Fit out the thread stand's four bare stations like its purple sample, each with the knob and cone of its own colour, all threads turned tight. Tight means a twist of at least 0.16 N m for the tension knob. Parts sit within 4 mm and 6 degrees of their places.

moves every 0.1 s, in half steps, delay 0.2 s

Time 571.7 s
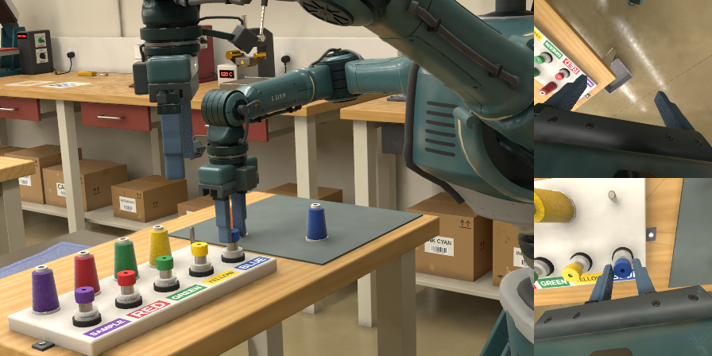C513 R480606606501600500544500590032e532547659 L471553502499600500501500400110e517499442

R500500500500378500500
R500500500500378500500
R500500500500378500500
R499500503500380500500e501492502
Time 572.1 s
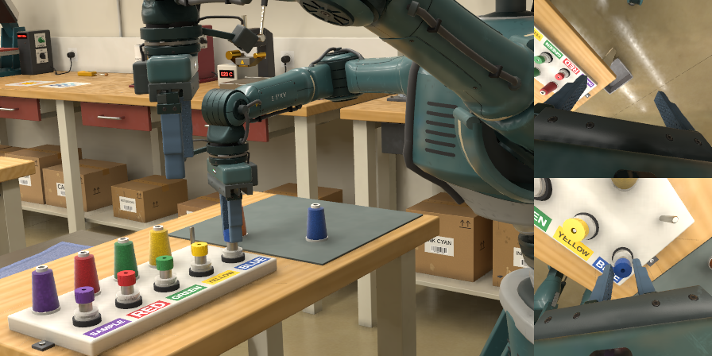C513 R480606606500600500459500591032e532547659 L471553502499600500501500400110e517499442

R498500501500380500500
R500500500500378500500
R500500500500378500500
R500500500501378502500
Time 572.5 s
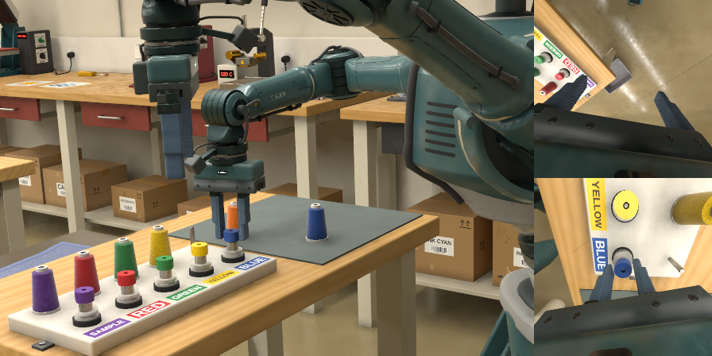C513 R480606606500600500404500528032e532546659 L471553502499600500501500400110e517499442

R500500500501380502500
R500500500500378500500e496492498
R498500501500378500500
R497500499500378500500
